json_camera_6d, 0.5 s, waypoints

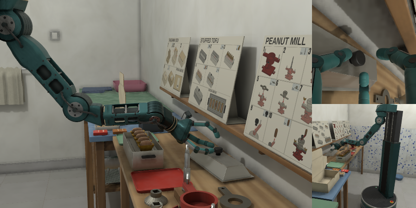R 203 142 1220, 91 40 -10, 2 -29 -96, 48, tips 0 -32 153, 28 16 152, -28 16 153. Base. Camera 1259, 0 -98 -19
{"arm": {"position": [0.203, 0.142, 1.220], "rotation": [0.409, -0.871, 0.272, 0.022, -0.289, -0.957], "gripper": 0.048, "thumb": [0.000, -0.032, 0.153], "index": [0.028, 0.016, 0.152], "middle": [-0.028, 0.016, 0.153]}, "base": [0.000, 0.000, 0.000]}

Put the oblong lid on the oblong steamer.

{"arm": {"position": [0.225, 0.152, 1.217], "rotation": [0.409, -0.871, 0.272, 0.023, -0.288, -0.957], "gripper": 0.048, "thumb": [0.000, -0.032, 0.153], "index": [0.028, 0.016, 0.153], "middle": [-0.028, 0.016, 0.153]}, "base": [0.000, 0.000, 0.000]}
